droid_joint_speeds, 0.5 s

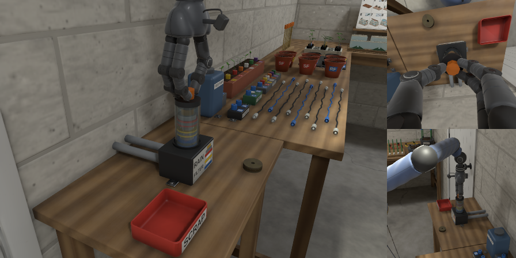R joints 125 15 -107 103 -75 31 81, 698 49 211, 1 0 -100, -9 100 0, 22, tips 0 -22 176, 15 22 178, -15 22 178. Torso joints 515. Camera 272 492 398, 61 -67 -42, -73 -68 2

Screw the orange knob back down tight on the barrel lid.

[-0.05, 0.01, 0.07, 0.01, -0.07, -0.04, 1.72, 0.95, 0.000, 0.000, 0.000, 0.000, 0.000, 0.000, 0.000, 0.000, 0.000, 0.003]
